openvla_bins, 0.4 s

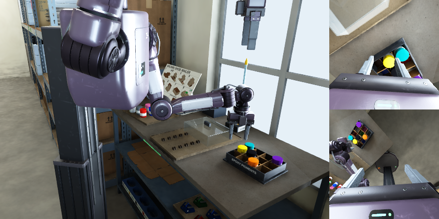R 242 -192 722, -2 94 35, -16 34 -93, 110. L 338 125 1144, -2 94 35, 100 4 -7, 56. Base. Camera 608, 1 -94 -35

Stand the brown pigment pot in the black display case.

128 128 128 128 128 128 255 88 104 187 128 88 113 129 128 128 128
